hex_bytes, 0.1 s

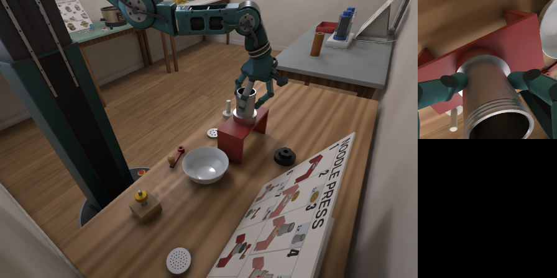R 104 357 603, -23 97 -1, -97 -23 -4, 52, tips 0 -33 151, 29 17 152, -31 18 152. Base. Camera 526, -3 64 77, 100 5 0

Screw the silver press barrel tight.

8068037F3800800800BD18007B381387A83A82777984782D800800800
